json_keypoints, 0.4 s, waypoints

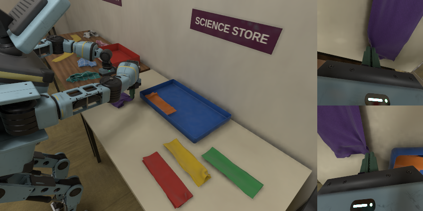R 618 -19 39, -9 -1 -100, 99 10 -10, 2. L 579 222 37, -11 -4 -99, -99 -10 11, 2. Base. Camera 105 -842 714, 53 58 -62, 75 -66 2
{"right": {"points": [629.4, -17.4, 158.3, 607.2, -20.3, 39.9, 628.8, -18.1, 37.8]}, "left": {"points": [591.7, 227.7, 155.7, 568.0, 221.3, 37.8, 589.9, 223.4, 35.3]}, "base": [0.0, 0.0, 0.000]}

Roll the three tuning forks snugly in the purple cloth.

{"right": {"points": [629.5, -17.0, 149.8, 607.0, -20.0, 31.5, 629.6, -17.6, 29.3]}, "left": {"points": [590.9, 227.6, 149.5, 567.5, 221.4, 31.4, 590.1, 223.6, 29.0]}}
